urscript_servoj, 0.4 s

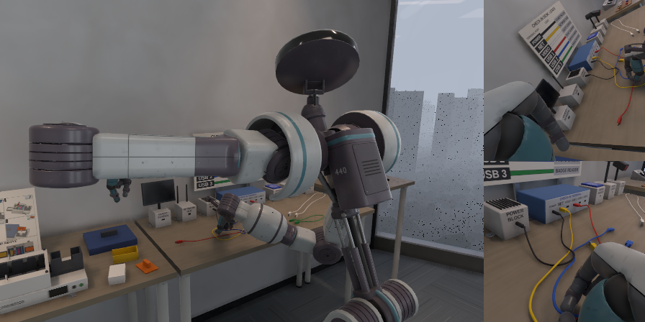R joints 40 6 -49 111 -29 -109 110, 625 39 822, 42 19 -89, 42 -91 1, 0, tips 25 47 133, 28 65 136, 9 55 83. L joints 43 96 -25 107 128 -48 -53, 599 486 1086, 15 -10 -98, -60 78 -17, 9, tips 21 -37 153, 23 -79 155, 9 -54 93. Torso joints 481. Base. Camera -573 737 1425, 81 -55 -18, -56 -83 0
servoj([0.7045, 0.1105, -0.8534, 1.9418, -0.5097, -1.8938, 1.9260]) # right
rq_move(255) # right
set_thumb([0.025, 0.047, 0.133]) # right
set_index([0.028, 0.065, 0.136]) # right
set_middle([0.009, 0.055, 0.083]) # right
servoj([0.7456, 1.6723, -0.4294, 1.8709, 2.2263, -0.8322, -0.9316]) # left
rq_move(236) # left
set_thumb([0.021, -0.037, 0.153]) # left
set_index([0.023, -0.079, 0.155]) # left
set_middle([0.009, -0.054, 0.093]) # left
set_torso([0.481])
set_base([0.000, 0.000, 0.0000])

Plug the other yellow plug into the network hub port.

rq_move(235) # right
set_thumb([0.024, 0.037, 0.133]) # right
set_index([0.027, 0.079, 0.135]) # right
set_middle([0.009, 0.055, 0.091]) # right
servoj([0.7453, 1.6715, -0.4285, 1.8705, 2.2248, -0.8335, -0.9306]) # left
rq_move(235) # left
set_thumb([0.022, -0.037, 0.153]) # left
set_base([0.000, 0.000, 0.0001])
